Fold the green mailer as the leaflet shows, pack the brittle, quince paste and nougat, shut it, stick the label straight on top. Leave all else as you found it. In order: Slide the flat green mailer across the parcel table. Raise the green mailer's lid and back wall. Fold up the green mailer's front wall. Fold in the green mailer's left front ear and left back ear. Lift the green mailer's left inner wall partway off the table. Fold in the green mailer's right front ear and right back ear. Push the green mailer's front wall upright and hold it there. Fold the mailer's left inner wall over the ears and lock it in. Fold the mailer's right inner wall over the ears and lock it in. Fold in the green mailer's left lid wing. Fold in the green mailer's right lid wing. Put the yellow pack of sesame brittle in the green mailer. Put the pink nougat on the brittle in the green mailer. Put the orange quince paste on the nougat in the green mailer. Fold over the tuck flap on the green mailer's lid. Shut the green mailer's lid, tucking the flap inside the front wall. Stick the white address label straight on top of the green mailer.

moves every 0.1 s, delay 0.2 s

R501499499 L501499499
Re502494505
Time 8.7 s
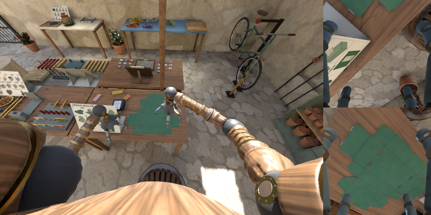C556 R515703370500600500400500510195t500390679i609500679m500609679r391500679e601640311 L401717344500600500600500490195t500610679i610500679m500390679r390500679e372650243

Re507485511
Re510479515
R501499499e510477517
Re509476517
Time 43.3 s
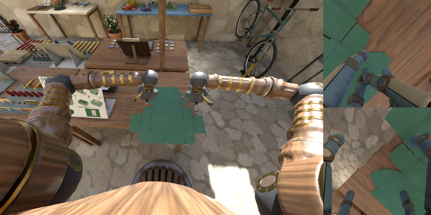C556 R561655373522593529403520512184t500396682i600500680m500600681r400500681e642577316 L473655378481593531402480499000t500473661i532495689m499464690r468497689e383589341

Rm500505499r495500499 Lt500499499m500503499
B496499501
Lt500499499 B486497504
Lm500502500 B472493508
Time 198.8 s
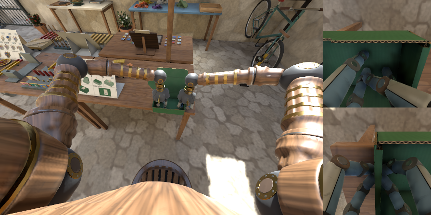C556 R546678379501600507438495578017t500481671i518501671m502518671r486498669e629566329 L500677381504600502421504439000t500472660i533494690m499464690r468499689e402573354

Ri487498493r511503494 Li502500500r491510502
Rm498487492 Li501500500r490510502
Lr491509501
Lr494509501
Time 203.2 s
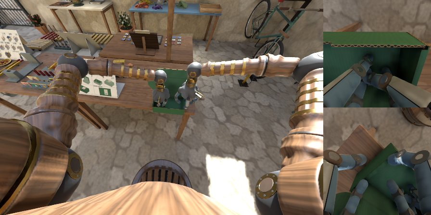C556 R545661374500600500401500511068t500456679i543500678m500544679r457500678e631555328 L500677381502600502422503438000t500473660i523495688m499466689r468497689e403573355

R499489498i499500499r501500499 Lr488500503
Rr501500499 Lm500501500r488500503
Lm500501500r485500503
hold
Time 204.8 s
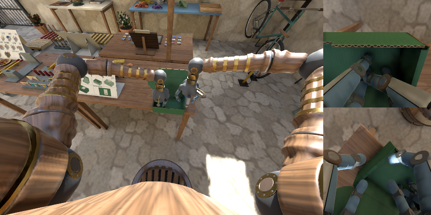C556 R545655373500600500401500515070t500455679i545500679m500545679r455500679e631551326 L499676380503600501422503438000t500473661i524495688m499465690r465495690e402572354

R494490490500515500500t500496500i504500500m500504500r496500500e498498501 L491456493499500499500t500494494m500502499r512500499e486477495
R495491491500515500500e497497501 L488457494499500497500t500496496m500501499r516500499e481480492
R497494495500510500500 L479465496498500494500t500497497r511500499e467489484
R498497498 L470474497498500490500t500499498m500499500r506500500e452499474
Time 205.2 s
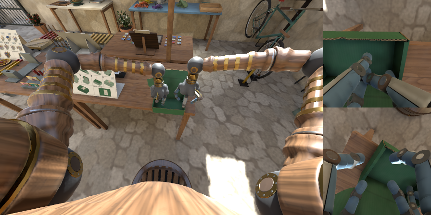C556 R543651370500600500407500537075t500453679i547500679m500547679r453500679e631548325 L497662377504600500422503438000t500472660i524495688m499465690r458497690e397564352

L462483498498500486500t500499498m500498501r502500500e442511464
L457488499497500483500e438522455
L455490499497500482500t500500501e442528450
L455491499497500482500t500501502e448531447
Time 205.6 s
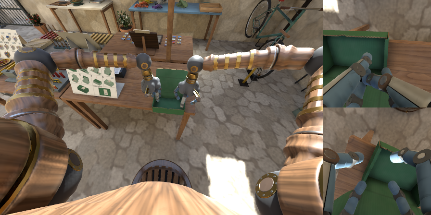C556 R542649369500600500411500545080t500450679i550500679m500550679r450500679e631546325 L486650376518598498423513438000t500471658i524495688m499462690r467496690e377561341

L456492499498500482500t500499500m500502500e456534446
L457492499498500482500t500497498m501503500e464536447
L457491499497500483500t500499499e473536451
L458492499497500483500t500499499m500505499e481535456
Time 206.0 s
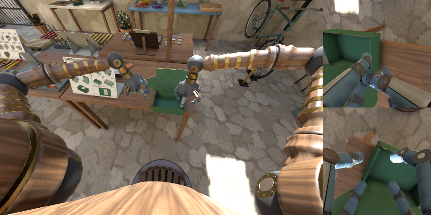C556 R542649369500600500411500545080t500450679i550500679m500550679r450500679e631546325 L467645376544590495429532437000t500471659i524495688m499461691r468496690e353573317

L472495499498500488500m500507499e490524472
Lt500499499e498510492
L501500499m500506499
Lt500499500m500504499
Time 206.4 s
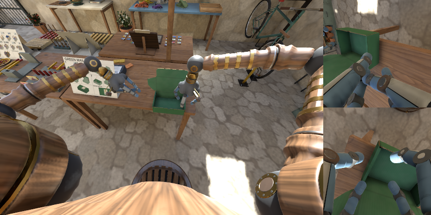C556 R542649369500600500411500545080t500450679i550500679m500550679r450500679e632546325 L451641376564576493438546436000t500471659i524495688m499462691r468496690e344587297

Lm500503499
Lt500500499m500503499
R500499498 Lt500500499m500505498
R501499498 L502499498m500504499
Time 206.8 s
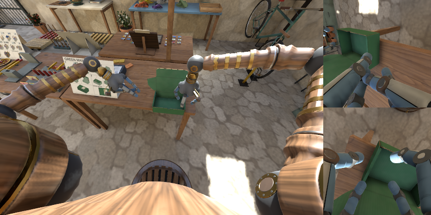C556 R542649369500600500411500545080t500450679i550500679m500550679r450500679e631546325 L451641376564576492438545436000t500471660i524495688m499462691r468496690e344587297

R501499498 Lt500502502m500502499
Lt500503503m500499500
L501500499m500501500
hold
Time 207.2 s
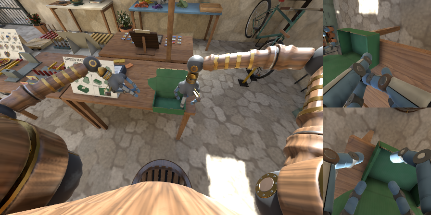C556 R542649369500600500411500545080t500450679i550500679m500550679r450500679e632546325 L451641376564576492438545436000t500471659i524495688m499463690r468496690e344587297

Lt500505504i511500502m500499500r497500500
Lt500534521i533501504m501476502r473501502
Lt500573529i574503496m501438494r435502495
Lt500607518i599505480m501419483r409503479
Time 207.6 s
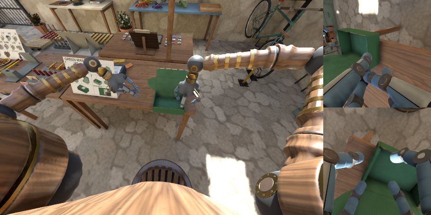C556 R542649369500600500411500545080t500450679i550500679m500550679r450500679e632546325 L451642376564576492438545436000t500475662i525495688m499464690r468496690e344587297

Lt500620487i588504471m501421471r420503472
Lt500594471i551503475r451502476
Lt500552475i526501483m500472483r475501484
Lt500524484m500489492r489500492
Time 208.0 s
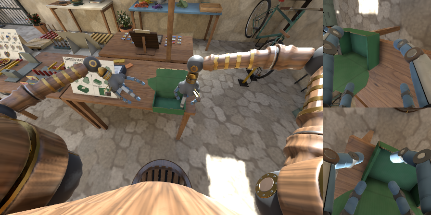C556 R542649369500600500411500545080t500450679i550500679m500550679r450500679e631546325 L451642376564576492438545436172t500581688i613499679m500390679r387499678e344587297

L501499499t500508493
Li502500498
Lt500500498
R496499500500503500500t500497500i503500500m500503500r497500500 Lt500496503i499500500r501500500
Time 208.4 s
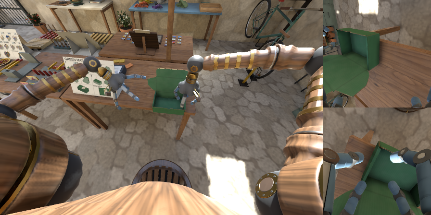C556 R542649369500600500411500545080t500450679i550500679m500550679r450500679e631546325 L451642376564576492438545436195t500637660i638500662m500363662r362500662e344587297

R484497502500510500500 L501499501500499498500t500493505i496500503m500504503r505500503
R474496503500516500500t500496500i504500500m500504500r496500500 L501500502501498497500t500499502i499500501m500501501r501500501
R470496504500519500500t500496500i505500500m500505500r495500500e474500518 L500500502501498497500t500496504i494500503m500505503r506500503
R471497505500519500500 L500500502500498497500i496500501m500509504
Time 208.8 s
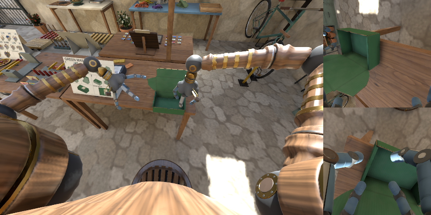C556 R539649369500600500414500551084t500448679i551500679m500551679r448500679e629547327 L451641376565576492439546435195t500634661i637500662m500362662r363500662e344588297

R473500505501517500500t500495500i506500500m500506500r495500500 L501500502500498496500t500496503i496500501m500510505
R478507506501514500500t500497500i503500500m500503500 L502500502501499497500t500495504i494500504m500510506r504500502
R484519509500509500500t500497500i503500500m500503500r497500500 L502499502501499497500i495500503m500503502r504500502
R490529511500504501500e484521511 L501499502500498497500t500492506i491500506m500506504r508500506
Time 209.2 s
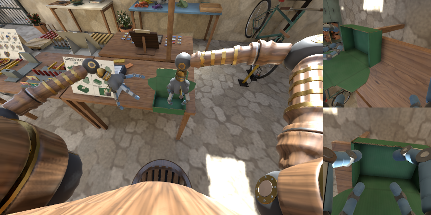C556 R526648372501600500432501573093t500444679i556500679m500556679r444500679e618547334 L452642378569572495443549434195t500630665i631500665m500371667r369500665e344591295

R495533511e489522508 L501500503500498497500t500496504i493500505m500506504r505500504
R499532510t500499500e492523506 L501500502501498497500t500492506i490500507r508500506
R501530507e492521505 L502500502501498496500t500496502i495500503m500505503r506500504
R502528505e495519503 L501500502500498496500t500492504i495500503m500505503r506500504
